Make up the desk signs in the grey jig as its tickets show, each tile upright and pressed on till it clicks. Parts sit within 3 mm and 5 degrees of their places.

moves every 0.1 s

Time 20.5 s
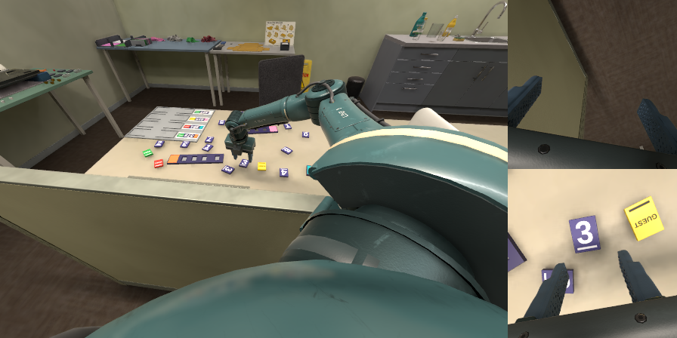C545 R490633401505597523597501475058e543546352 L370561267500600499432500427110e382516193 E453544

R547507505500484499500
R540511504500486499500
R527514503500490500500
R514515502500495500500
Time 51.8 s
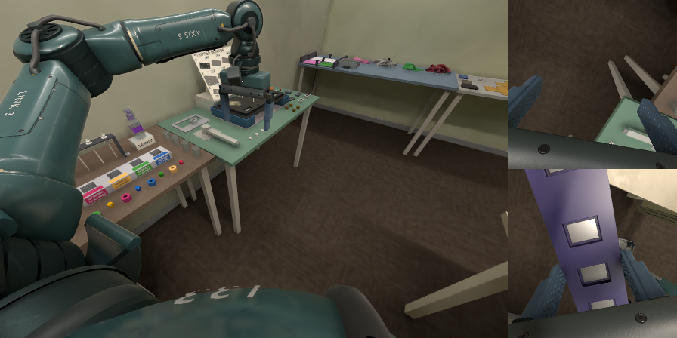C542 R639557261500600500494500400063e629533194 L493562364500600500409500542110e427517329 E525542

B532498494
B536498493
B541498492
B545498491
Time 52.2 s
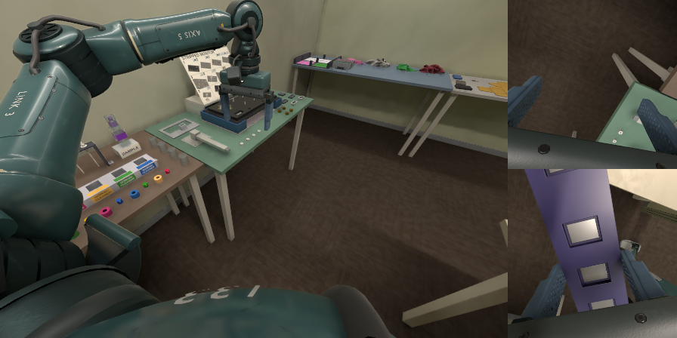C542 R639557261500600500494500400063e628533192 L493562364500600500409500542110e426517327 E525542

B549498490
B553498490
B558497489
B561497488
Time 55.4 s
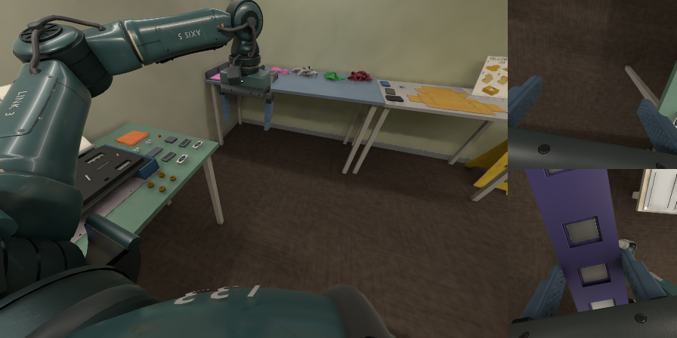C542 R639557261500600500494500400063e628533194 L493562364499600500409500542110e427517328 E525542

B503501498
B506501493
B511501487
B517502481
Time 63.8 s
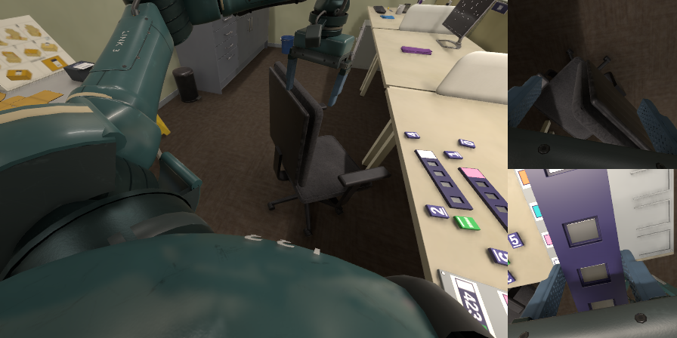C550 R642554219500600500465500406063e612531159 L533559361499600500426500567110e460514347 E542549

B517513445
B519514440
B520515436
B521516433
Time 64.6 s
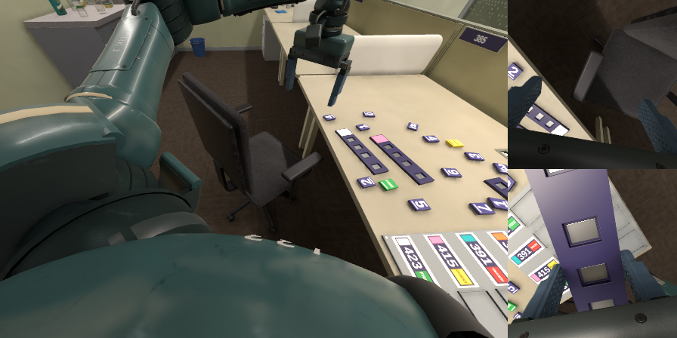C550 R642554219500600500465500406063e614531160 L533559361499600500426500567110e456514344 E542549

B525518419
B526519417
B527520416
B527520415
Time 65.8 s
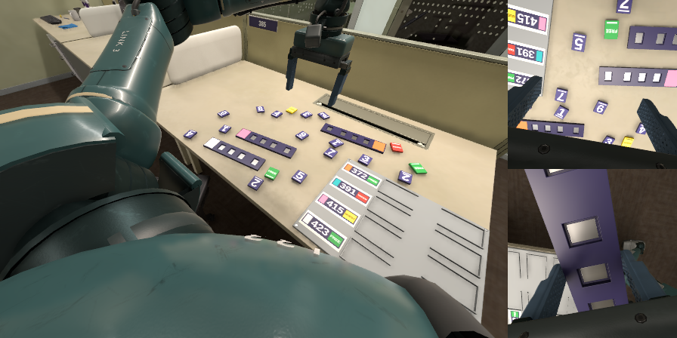C550 R642554219500600500465500406063e612531158 L533559361499600500426500567110e460514347 E542549

B524517425
B523517428
B521516431
B520515434
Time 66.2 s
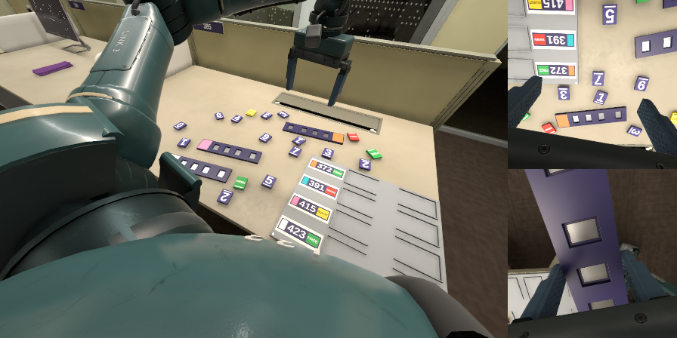C550 R642554219500600500465500406063e614531160 L533559361499600500426500567110e457514345 E542549

B519515438
B518514443
B517513447
B515511452
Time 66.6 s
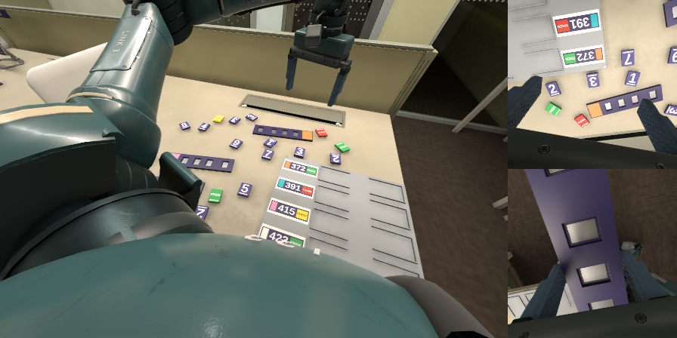C550 R642554219500600500465500406063e613531160 L533559361499600500426500567110e458514345 E542549

B513510457
B512509462
B510509467
B508507472
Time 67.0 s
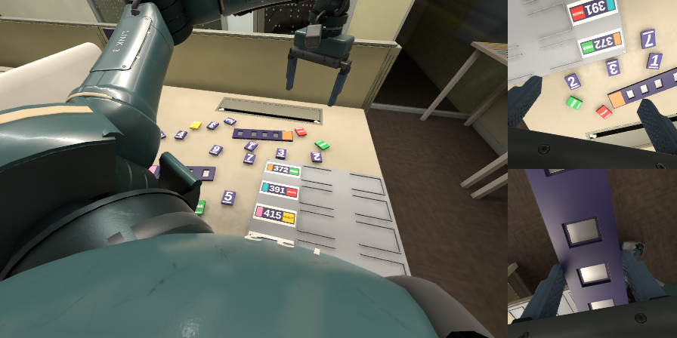C550 R642554219500600500465500406063e613531159 L533559361499600500426499567110e459514346 E542549

B507505478
B505504484
B503503490
B501501495
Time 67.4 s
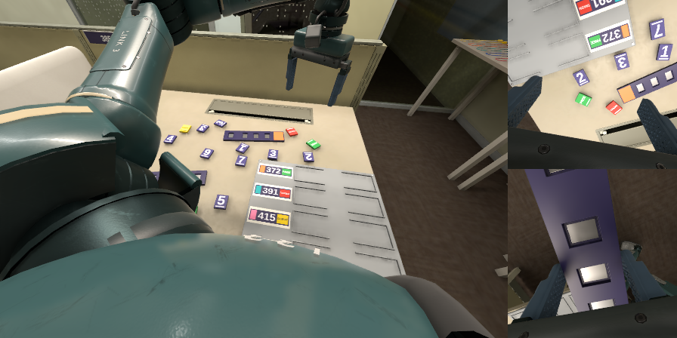C550 R642554219500600500465500406063e612531159 L533559361499600500426500567110e460514347 E542549

hold
hold
hold
hold
R500500500 L500501500
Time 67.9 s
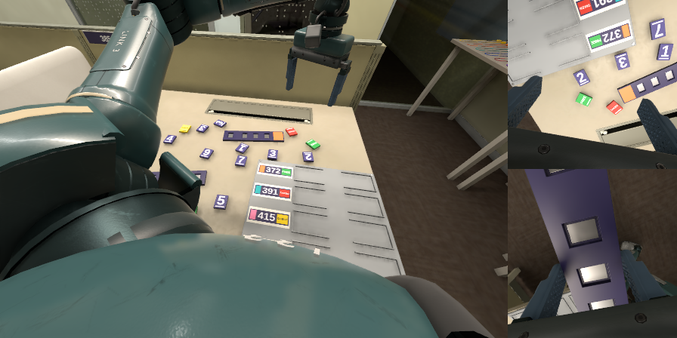C550 R642554219500600500465500406063e612531158 L533559361499600500426500567110e460514347 E542549

R500506500e500507500 L500507500e500507500
R500515500e500516500 L500516500e500516500
R500522500e500521500 L500523500e500522500
R500524500e500522499 L500525500e499523500
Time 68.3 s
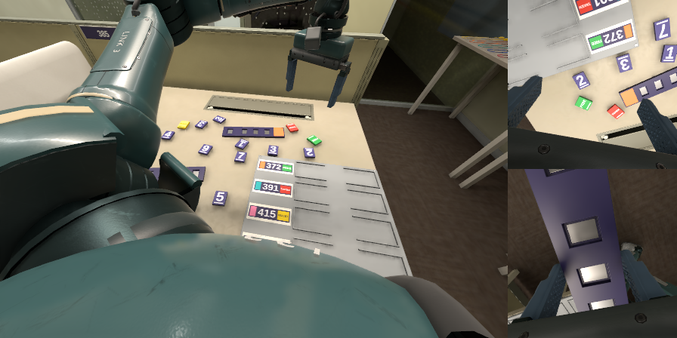C550 R642555219500600500465500406063e612529158 L533560361499600500426500567110e460513347 E542549

R499523500e500522499 L499525500e499523501
R499519500e500520500 L499520500e500520500
R500513500e501518502 L500513500e501517499
R500504500 L500505500
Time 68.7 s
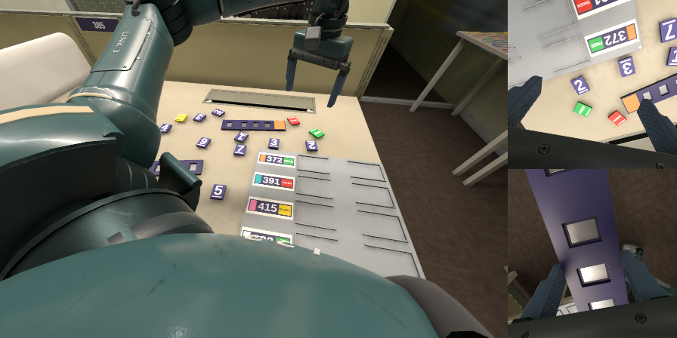C550 R642554219500600500465500406063e612530158 L533559361499600500426500567110e460514347 E542549

hold
hold
hold
hold
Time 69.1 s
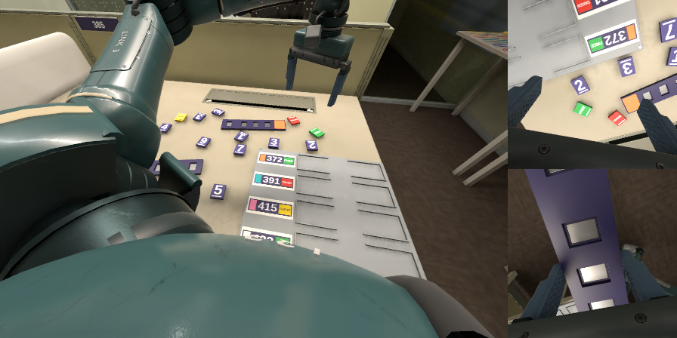C550 R642554219500600500465500406063e612531158 L533559361499600500426500567110e460514347 E542549

R495502506 L495503499500497500471
R490505514500499500500 L489505499500493500500
R483509524 L481507499500489500500
R477512532500498500500 L475509498500485500500
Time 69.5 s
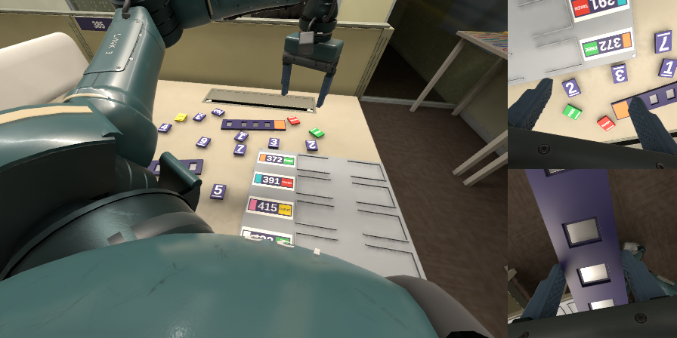C550 R637558227500600500466500406063e613530161 L527561360499600500418499557083e455515347 E542549

R473514537 L470511497500483500500
R471516540500498500500 L468511498500482500500
R470517541501498500500 L468511498500481500500
R470516541501498500500e509494528 L469512497499481500500
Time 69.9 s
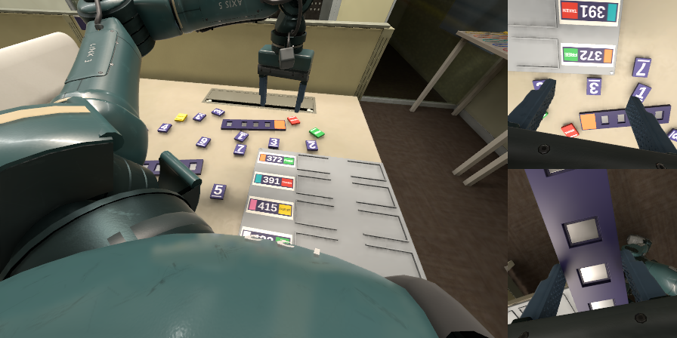C550 R625565244500600500468500405063e617529171 L514566359500600500405499532081e442519346 E542549

R470516541500498501500 L469512497499481500500
R471515541500497500500 L468512497500481500500
R470516541501497500500 L468512497500481500500
R470516541501498500500 L468512497500481500500
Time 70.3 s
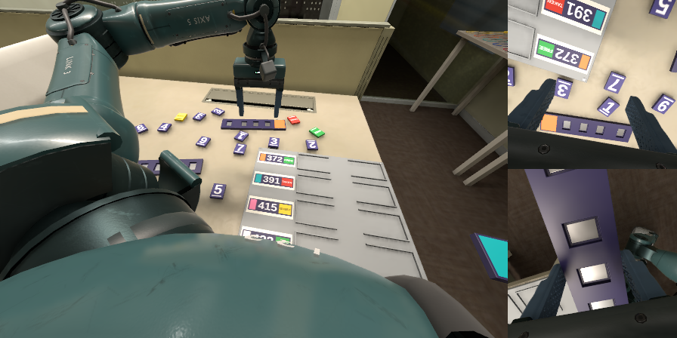C550 R612572262500600500472500404063e621527186 L500571358500600500400500504081e428524343 E542549

R471516541500498500500 L468512498500481500500
R471516541500498500500 L468512498500481500500
R471516541501498501500e497500545 L468512497499481500500
R471516541501498500500e494500545 L468512497499482500500
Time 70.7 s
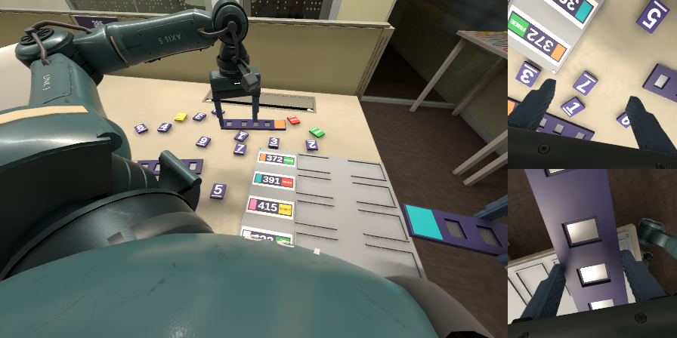C550 R599580280500600500474499403063e621528206 L486576356500600500403500475081e415531336 E542549

R471516541501498500500e491503546 L468512497500482501500
R470516541500497500500e488505546 L468512497500481501500
R471516541 L469511497500481500500
R471516541501498500500 L469511497500481500500
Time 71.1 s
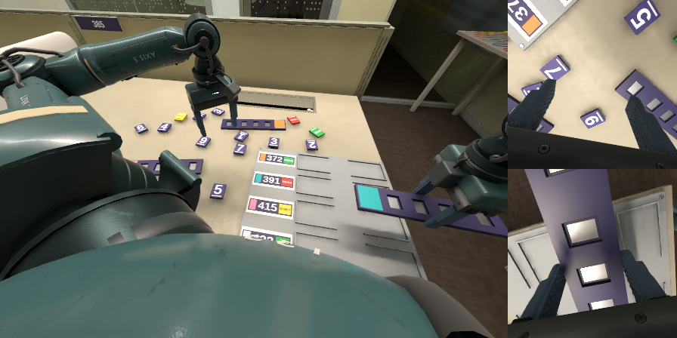C550 R588586296500600499477499403063e616530227 L473581355500600500412500452081e404537328 E542549

R471516541501498500500 L468512497500481500500
R471516540500498500500 L468512498499481500500
R471517541500498500500 L469512498499481500500e484517476
R472519540501498500500 L469511497500481500500
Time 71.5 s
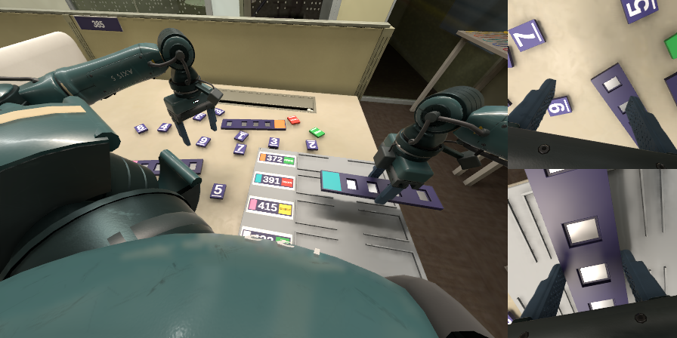C550 R575594314500600499480499402063e605534246 L460586354500600499430499429081e396544317 E542549

R475520536501498500500 L469511497500482500500
R480521530501498500500 L468512497500481500500
R487520521 L468512498500481500500
R494517511 L468512498500481500500e488503472
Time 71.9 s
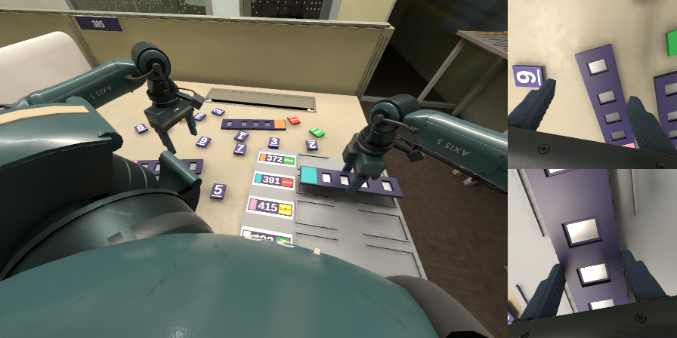C550 R565605327500600500482500402063e593540257 L444592353500600500456500410081e390550304 E542549

R499508504 L469511497500481500500e490502473
L469511497500481500500
R501499500 L469513497500481500500
L468515498500482501500
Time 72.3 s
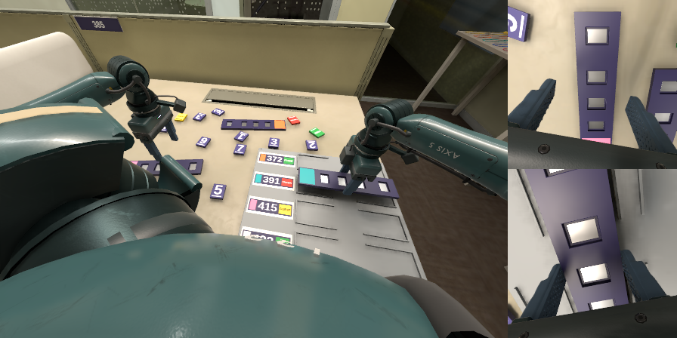C550 R565607328500600500482500402063e592542258 L430597351500600500484500401081e386552292 E542549

L470520498500483500500e497507479
L475524498500485500500e498509481
L484524499500490500500
L492520499500495500500
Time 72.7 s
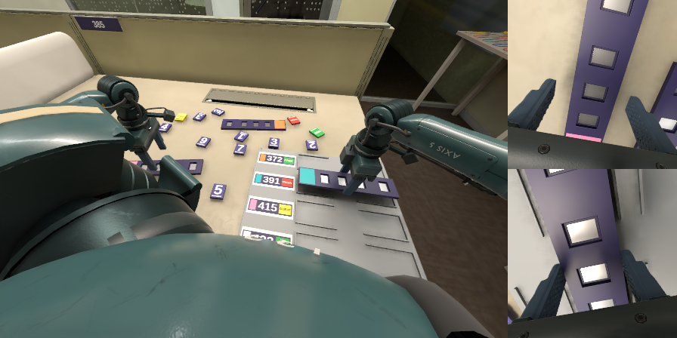C550 R565607328500600500482500402063e592542258 L421607351500600500503500400081e385555285 E542549

L497512499500498500500
hold
L500500500
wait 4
R500499499
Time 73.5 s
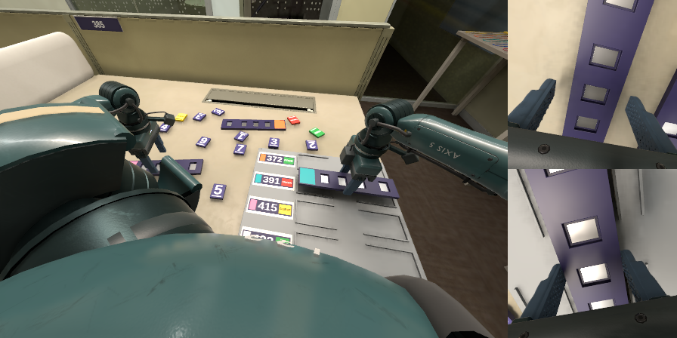C550 R565607328500600500482500402063e592542258 L420609350500600500504500400081e385555284 E542549

hold
hold
hold
R500504498505500502500
R500509496509500504500
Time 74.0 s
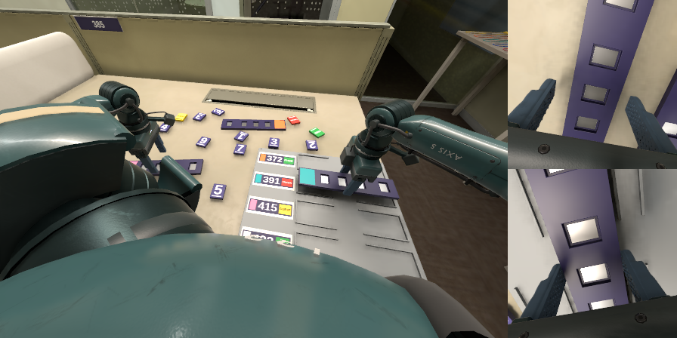C550 R565607327499600503482503402063e594542257 L420609350500600500504500400081e385555284 E542549

R500509496506500503500
R500505498
R502502500
R504501499
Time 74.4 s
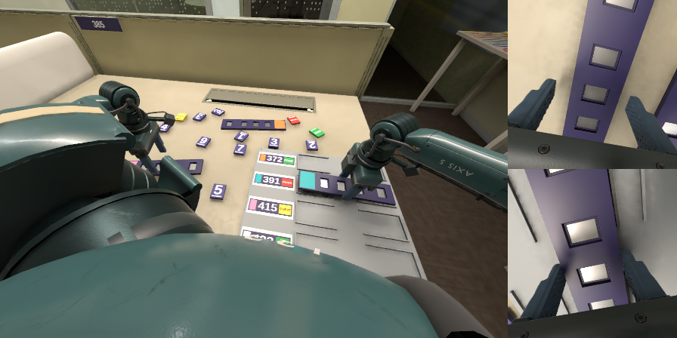C550 R565611326496600508482507402063e597544254 L420609350500600500504500400081e385555284 E542549

R503503499500501497500
R500505499500500495500
R499504498499500496500
R499502497498500499500
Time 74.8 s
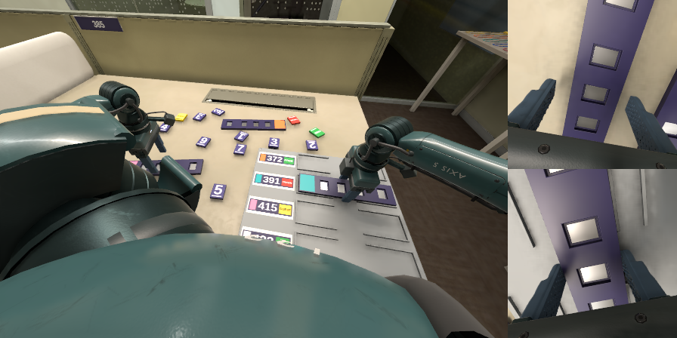C550 R566613326501600508482508402063e596544254 L420609350500600500504500400081e385555284 E542549

R498502498495500501500
R498503498493500501500
R498502498494500501500
R499501498
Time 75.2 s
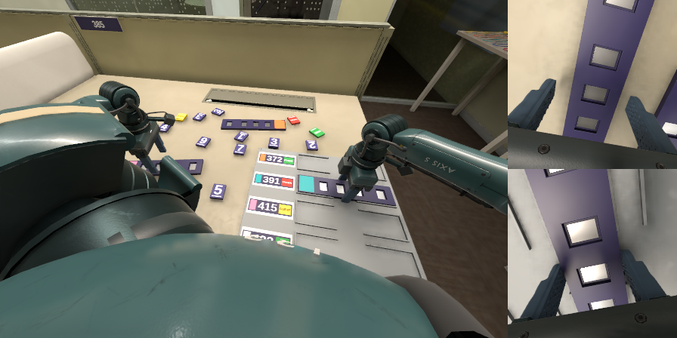C550 R566614326500600501482501402063e593545257 L420609350500600500504500400081e385555284 E542549

hold
hold
R499499499 L501507498
R499499500500500500510 L501513496
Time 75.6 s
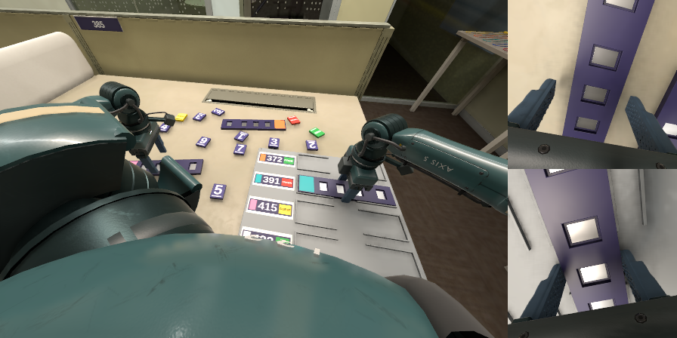C550 R566614326500600500482500402063e593545257 L420610350500600500504500400081e385555284 E542549

R499499500500500500509 L500514496
R500497500 L500512498e501504499
R500492499 L500509500
R502484498 L501505500500500500460
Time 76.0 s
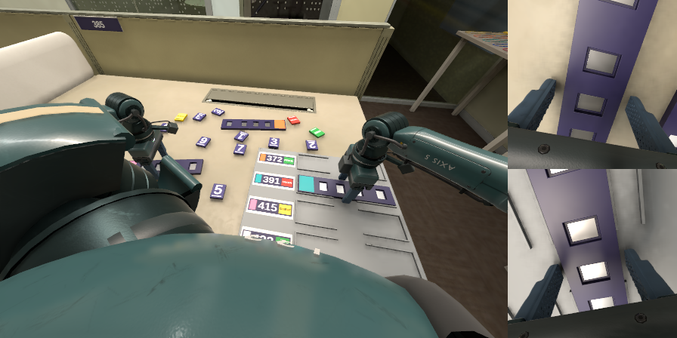C550 R565612325500600500482500402072e593544257 L420615349500600500504500400081e385556283 E542549

R510475494 L500502500500500500460
R521471487 L500499500500500500460
R532475480 L500491500500500500460
R540482475 L502482500500500500490
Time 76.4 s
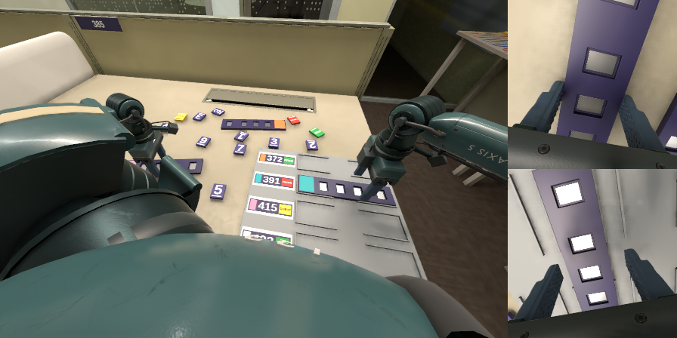C550 R574601320500600500482500402072e601538250 L420615349500600500504500400063e385555283 E542549

R544489472 L511471499500501500490e500498505
R545493471 L523465497500501500490e502499512
R545494471 L537471495500501500500e503497520
R545495472 L547482494500502501500e505494529
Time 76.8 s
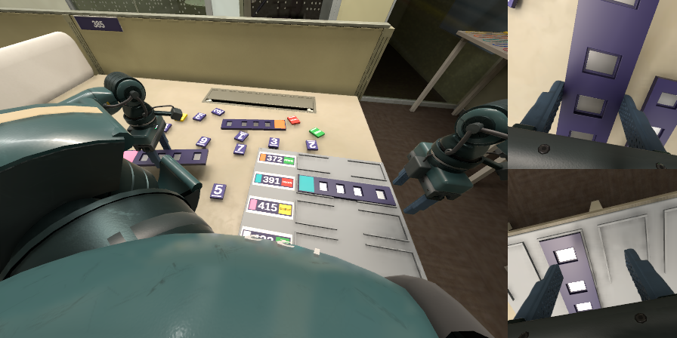C550 R593596308500600501482501402072e612536235 L430602348500600500503500400063e385554288 E542549

R546496472 L552491492500503501500e508493535
R546495472 L554495491e510491538
R545495471 L554498490500502499500
R545495472 L553499490500502499500
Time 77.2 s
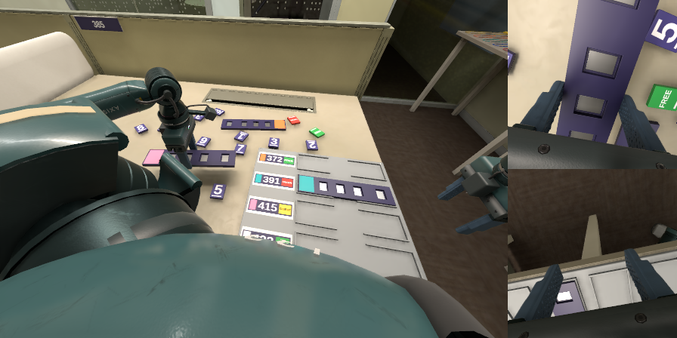C550 R613594296500600501482500402072e618535221 L453600345499600500499500400063e390550305 E542549

R546494472 L553499489500502499500
R545494472 L553499487499503500500
R542495473 L553499486499503500500
R538496476 L553499486
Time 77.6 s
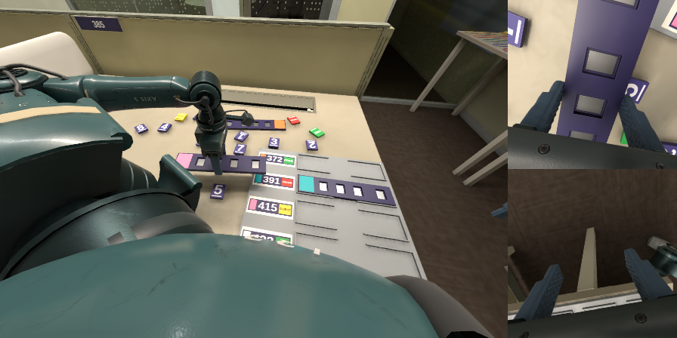C550 R630592285499600501482500402072e621535209 L474600340499600500496500400063e403540326 E542549

R529497482499500499500 L553498485500502499500
R519498488 L552498484500503499500e556475537
R510499494 L552499483e560474531
Re500497499 L552499483500502500500e563480526
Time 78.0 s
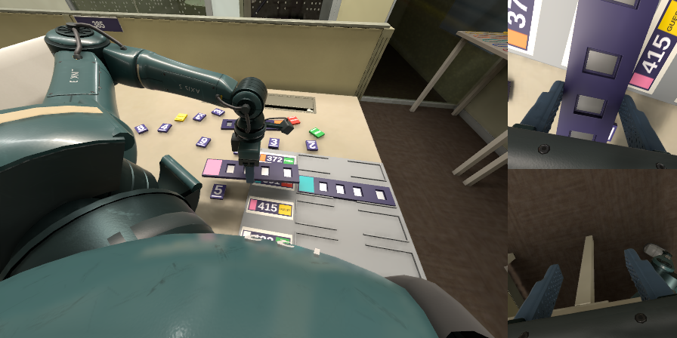C550 R641591278500600500482500402072e622535206 L499600332500600500493500400063e426529343 E542549

L552498481500502500500e563486520
L552498480500502499500e564489513
L551499479500503499500e562492507
L551499479500503499500e560494502
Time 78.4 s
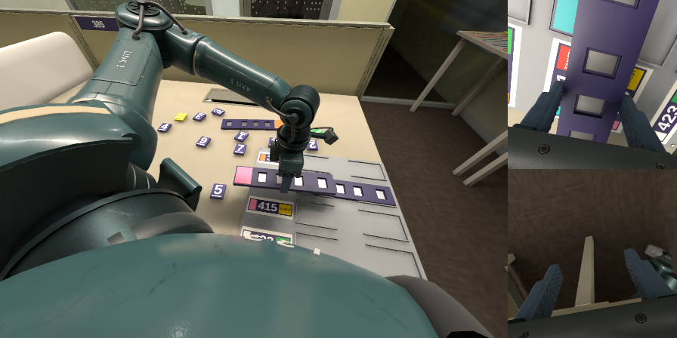C550 R641591278500600500482500402072e622534206 L522600323499600500489500401063e454524349 E542549

L550498478500502499500e559496497
L550498477500502499500e557499493
L550499476500502499500e555500489
L548501475500502500500
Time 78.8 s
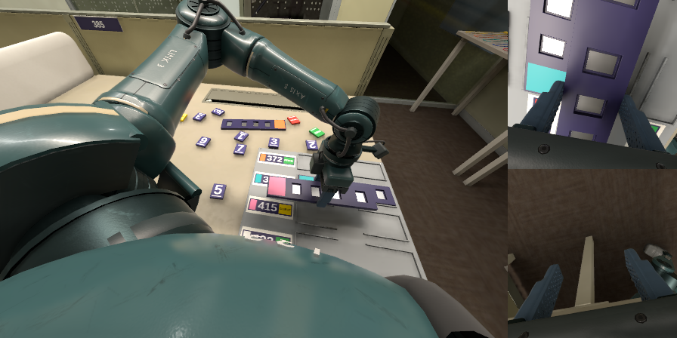C550 R641591278500600500482500402072e622534206 L543600313500600500486500401063e479523347 E542549

L545505476500502499500
L539509478500502499500
L527512485
L515513492
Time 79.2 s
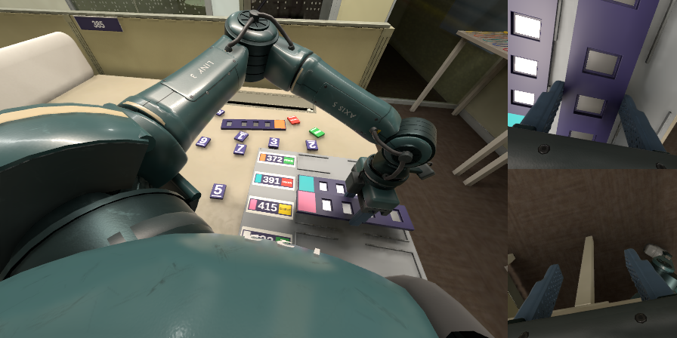C550 R641591278500600500482500402072e622534206 L560604303500600500483500401063e497527340 E542549

L506508498
L501502500500501500500
hold
hold
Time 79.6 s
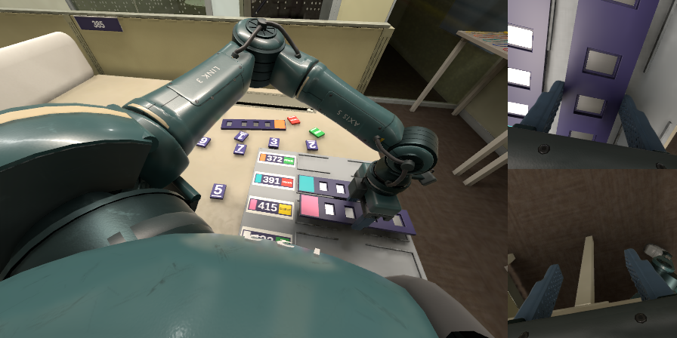C550 R641591278500600500482500402072e622534206 L561607303500600500482500402063e499528339 E542549

L502503502505500495500
L503507503508501491500
L501507502506501493500
L499505501
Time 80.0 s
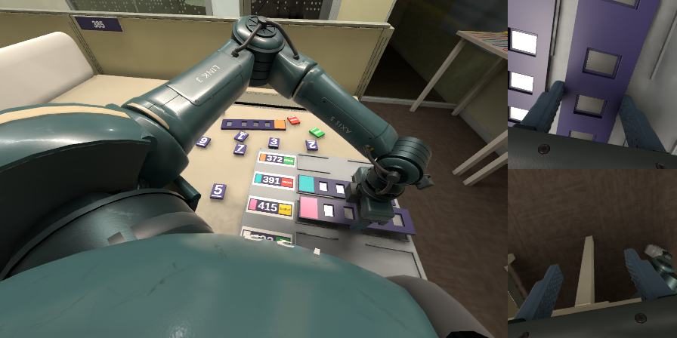C550 R641591278500600500482500402072e622534206 L562609304509599508482509402063e499527339 E542549

L498503500
L497502500500500501500
L497503501500500503500
L499505500500500505500
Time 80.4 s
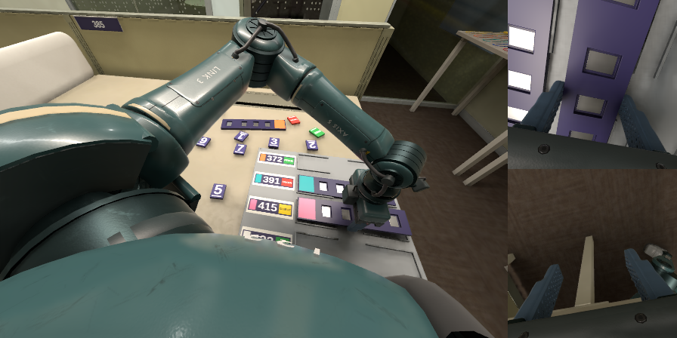C550 R641591278500600500482500402072e622534206 L561611304508599508482509402063e499528339 E542549

L501504497500500504500
L501501496
L501501498496500501500
L501502500493500501500
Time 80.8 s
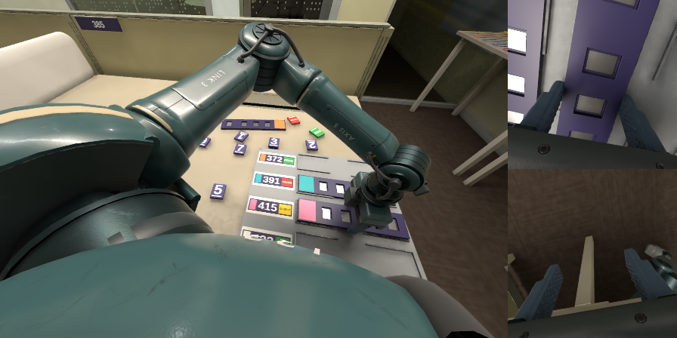C550 R641591278500600500482500402072e622534206 L561613303503600506482506402063e501530338 E542549

L500502501495500501500
L500500500498500500500
hold
hold
L500499500
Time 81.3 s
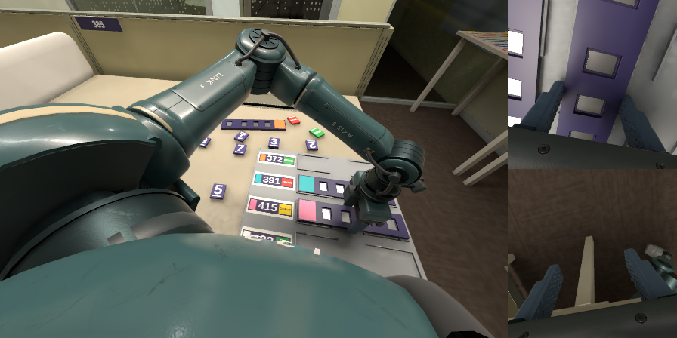C550 R641591278500600500482500402072e622534206 L561613303502600501482501402063e500531339 E542549

L500499500500500500510
L500499500500500500509
hold
hold
L500499500
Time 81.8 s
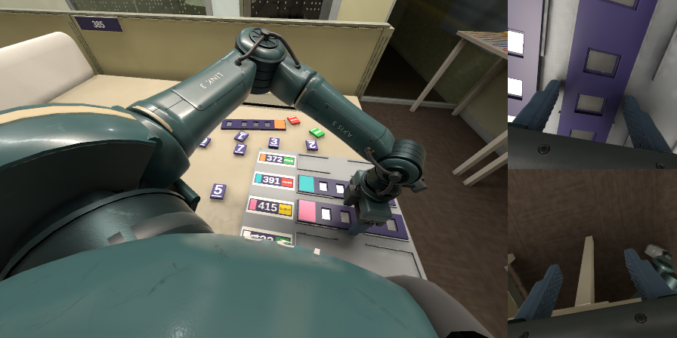C550 R641591278500600500482500402072e622534206 L561613303502600501482501402072e500531339 E542549

L500492500
L498483502
L493476512500499500500
L486474524500499500510e476482510
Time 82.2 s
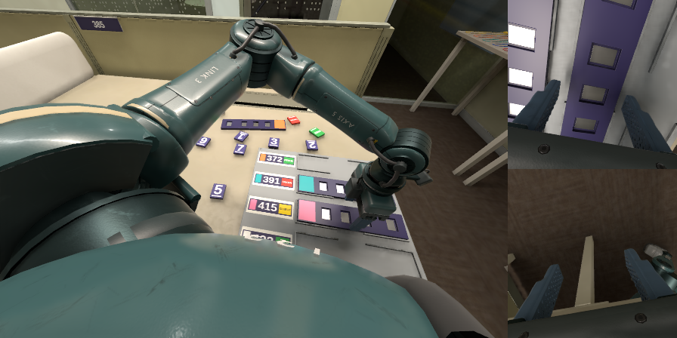C550 R641591278500600500482500402072e622534206 L560606305502600501482501402072e497528341 E542549

L479480535499499500500
L474488542499498500500
L473495546500498501500
L473498546500498501500
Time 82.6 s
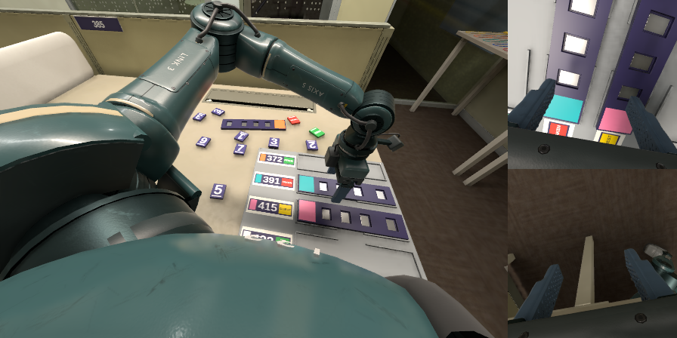C550 R641591278500600500482500402072e622534206 L550600322502600500484501401082e480524347 E542549

L473500546500498500500
L472500547500498500500
L473500547500498501500e466502504
L473500546500498501500e469501502
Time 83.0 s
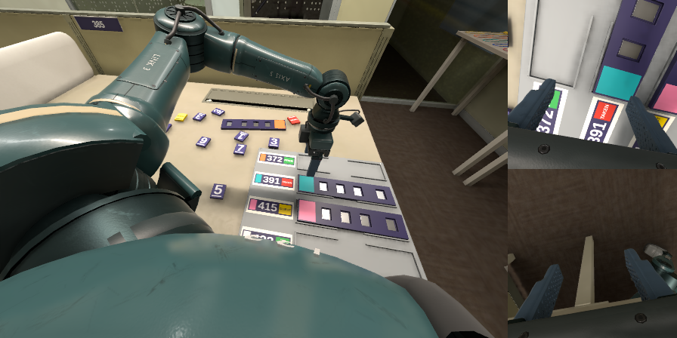C550 R641591278500600500482500402072e622534206 L538600343501600500487500401082e464526350 E542549

L473500546500498500500e472502501
L473500546500498500500e475504500
L473500546500498500500e478504499
L473500547501497500500e482504499
